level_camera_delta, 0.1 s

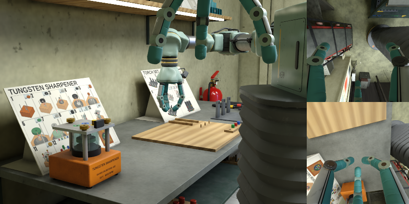R 57 225 1275, 0 100 -1, 28 0 -96, 23, tips 0 -19 147, 17 10 147, -17 10 147. L 74 10 490, 0 100 0, 2 0 100, 142, tips 0 82 147, 71 -41 147, -71 -41 147. Base. Camera 397, 0 16 99, 100 0 0

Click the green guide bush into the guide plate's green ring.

R550510551500501500501t500501500i500500500m499500500 L500500500 B500500500
